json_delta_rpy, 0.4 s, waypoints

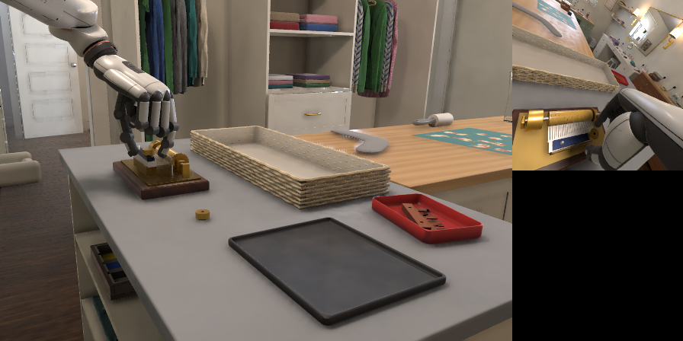R 668 -24 86, -1 -1 -100, 11 -99 1, 26, tips 21 33 176, 22 97 178, 9 63 96, -14 57 86, -31 57 77. Camera -135 -503 287, 92 28 -26, 29 -96 2

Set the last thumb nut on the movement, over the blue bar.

{"arm": {"position": {"x": -0.1, "y": 0.3, "z": 4.4}, "grip": 0.18, "thumb": {"thumb_x": 0.1, "thumb_y": 1.3, "thumb_z": 0.2}, "index": {"index_x": -0.1, "index_y": 0.6, "index_z": 0.1}, "middle": {"middle_x": -1.0, "middle_y": -1.2, "middle_z": 8.3}, "ring": {"ring_x": 0.0, "ring_y": 0.2, "ring_z": 4.0}, "little": {"little_x": 0.5, "little_y": -0.5, "little_z": 6.3}}}
